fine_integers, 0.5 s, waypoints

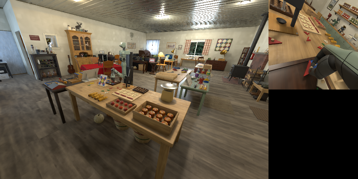R 394 14 66, 1 0 -100, 75 67 0, 0, tips 19 44 149, 21 71 150, 8 53 80, -13 50 71. Base. Camera 1854 1596 756, -76 -53 -38, -59 81 3
39424,1365,6591,12816,28583,15,0,1946,4376,14865,2133,7076,14998,831,5303,8014,-1333,5005,7088,0,0,0

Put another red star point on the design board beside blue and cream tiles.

39358,1233,5295,12851,28582,-30,0,2024,4837,14750,2222,6757,14909,828,5298,7995,-1331,5008,7080,5,2,3
